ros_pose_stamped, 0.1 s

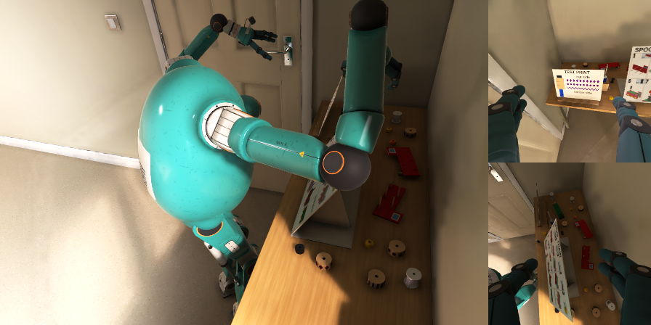R 390 -306 486, 44 36 -83, 61 -79 -2, 92, tips 0 -57 146, 12 51 147, -12 51 147. L 420 333 372, 76 -43 -49, -57 -80 -18, 126, tips 0 75 145, 12 -74 147, -12 -74 147. Base. Camera -199 -950 907, 25 74 -62, 91 -40 -11
right_pose: {position: {x: 0.3897, y: -0.3063, z: 0.4862}, orientation: {x: -0.905, y: -0.306, z: -0.276, w: 0.103}}
right_gripper: {position: 0.0916}
right_thumb: {thumb_x: 0.0000, thumb_y: -0.0575, thumb_z: 0.1456}
right_index: {index_x: 0.0115, index_y: 0.0512, index_z: 0.1466}
right_middle: {middle_x: -0.0115, middle_y: 0.0512, middle_z: 0.1466}
left_pose: {position: {x: 0.4204, y: 0.3333, z: 0.3719}, orientation: {x: 0.809, y: -0.303, z: 0.498, w: 0.078}}
left_gripper: {position: 0.1261}
left_thumb: {thumb_x: 0.0000, thumb_y: 0.0752, thumb_z: 0.1454}
left_index: {index_x: 0.0115, index_y: -0.0741, index_z: 0.1465}
left_middle: {middle_x: -0.0115, middle_y: -0.0741, middle_z: 0.1465}
base: {forward: 0.0000, left: 0.0000, turn_left: 0.000}

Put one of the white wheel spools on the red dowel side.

right_pose: {position: {x: 0.4002, y: -0.3250, z: 0.4696}, orientation: {x: -0.947, y: -0.221, z: -0.235, w: 0.006}}
right_gripper: {position: 0.0742}
right_thumb: {thumb_x: 0.0000, thumb_y: -0.0495, thumb_z: 0.1456}
right_index: {index_x: 0.0115, index_y: 0.0392, index_z: 0.1466}
right_middle: {middle_x: -0.0115, middle_y: 0.0392, middle_z: 0.1466}
left_pose: {position: {x: 0.4206, y: 0.3335, z: 0.3709}, orientation: {x: 0.809, y: -0.303, z: 0.497, w: 0.078}}
base: {forward: -0.0001, left: 0.0000, turn_left: 0.000}
